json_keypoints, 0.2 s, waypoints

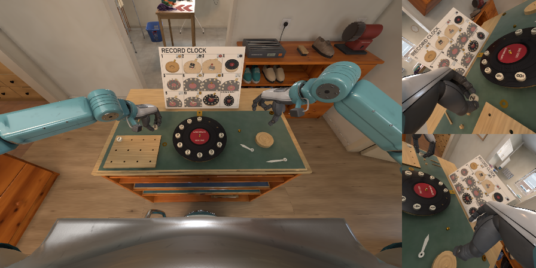R 472 -234 177, 1 0 -100, 86 51 0, 47, tips 15 5 124, 15 89 124, 6 43 74. L 480 198 102, 0 0 -100, -90 44 0, 15, tips 15 -30 124, 24 -60 125, 6 -60 126. Base. Head 0 55. Camera 121 0 552, 57 0 -82, 0 -100 0
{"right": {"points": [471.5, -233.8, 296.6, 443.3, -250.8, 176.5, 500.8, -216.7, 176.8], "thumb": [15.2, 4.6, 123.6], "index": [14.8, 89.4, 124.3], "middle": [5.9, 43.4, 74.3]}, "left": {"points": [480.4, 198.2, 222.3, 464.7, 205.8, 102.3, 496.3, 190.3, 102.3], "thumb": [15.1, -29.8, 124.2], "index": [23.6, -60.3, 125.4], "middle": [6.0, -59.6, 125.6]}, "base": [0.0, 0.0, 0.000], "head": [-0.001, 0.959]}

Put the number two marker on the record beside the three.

{"right": {"points": [471.4, -234.1, 296.3, 443.4, -250.8, 176.1, 500.7, -216.9, 176.5], "thumb": [14.7, 4.7, 123.6], "middle": [5.9, 43.7, 74.5]}, "left": {"points": [488.4, 143.2, 222.3, 479.7, 148.2, 102.3, 497.1, 137.9, 102.3], "thumb": [15.1, -35.0, 123.0], "index": [23.2, -58.1, 124.7], "middle": [5.8, -56.1, 124.2]}, "head": [-0.004, 0.960]}
